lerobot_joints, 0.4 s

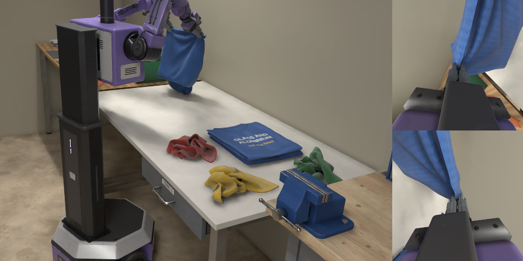R joints 170 14 32 118 -61 -42 -2, 538 -111 1168, 72 0 -70, 70 -1 72, 7. L joints 89 38 116 118 -82 -124 21, 537 106 1169, 72 0 -69, -69 0 -72, 7. Torso joints 754. Base. Camera -1136 -1652 1546, 69 63 -37, 69 -72 5
{"right_j1.pos": 169.6, "right_j2.pos": 14.2, "right_j3.pos": 32.1, "right_j4.pos": 117.8, "right_j5.pos": -61.1, "right_j6.pos": -41.8, "right_j7.pos": -2.4, "right_grip.pos": 8, "left_j1.pos": 88.5, "left_j2.pos": 38.3, "left_j3.pos": 116.5, "left_j4.pos": 118.1, "left_j5.pos": -81.6, "left_j6.pos": -124.2, "left_j7.pos": 21.4, "left_grip.pos": 8, "t1.pos": 754.4, "forward.pos": 0.0, "left.pos": 0.0, "turn_left.pos": 0.0}

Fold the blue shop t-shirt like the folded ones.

{"right_j1.pos": 169.6, "right_j2.pos": 14.2, "right_j3.pos": 32.0, "right_j4.pos": 117.9, "right_j5.pos": -61.2, "right_j6.pos": -41.7, "right_j7.pos": -2.2, "right_grip.pos": 5, "left_j1.pos": 88.5, "left_j2.pos": 38.3, "left_j3.pos": 116.5, "left_j4.pos": 118.1, "left_j5.pos": -81.6, "left_j6.pos": -124.2, "left_j7.pos": 21.4, "left_grip.pos": 5, "t1.pos": 754.5, "forward.pos": 0.0, "left.pos": 0.0, "turn_left.pos": 0.0}
